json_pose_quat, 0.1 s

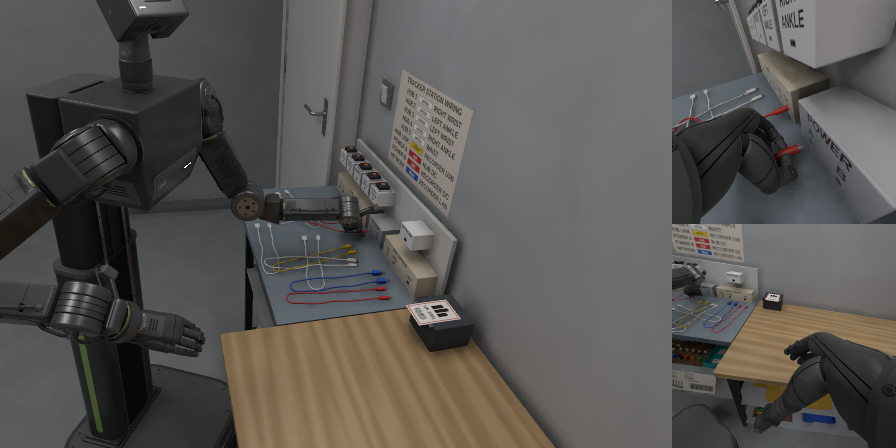R 275 -323 197, -14 51 -85, 97 26 0, 81, tips 13 -10 103, 18 89 104, 3 90 105, -11 90 102, -24 88 86. L 514 476 13, 42 24 -88, 49 -87 0, 1, tips 15 -28 90, 16 -46 91, 6 -38 52, -8 -36 47, -18 -35 43. Base. Camera 646 -936 843, -13 86 -49, 97 21 10
{"right": {"position": [0.275, -0.323, 0.197], "rotation": [0.220, -0.585, -0.763, -0.167], "gripper": 0.081, "thumb": [0.013, -0.010, 0.103], "index": [0.018, 0.089, 0.104], "middle": [0.003, 0.090, 0.105], "ring": [-0.011, 0.090, 0.102], "little": [-0.024, 0.088, 0.086]}, "left": {"position": [0.514, 0.476, 0.013], "rotation": [0.063, -0.936, -0.247, -0.242], "gripper": 0.001, "thumb": [0.015, -0.028, 0.090], "index": [0.016, -0.046, 0.091], "middle": [0.006, -0.038, 0.052], "ring": [-0.008, -0.036, 0.047], "little": [-0.018, -0.035, 0.043]}, "base": [0.000, 0.000, 0.000]}

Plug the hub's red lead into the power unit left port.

{"right": {"position": [0.276, -0.323, 0.197]}, "left": {"gripper": 0.000, "thumb": [0.016, -0.036, 0.086], "index": [0.017, -0.039, 0.087], "middle": [0.005, -0.038, 0.053], "ring": [-0.009, -0.036, 0.047]}}
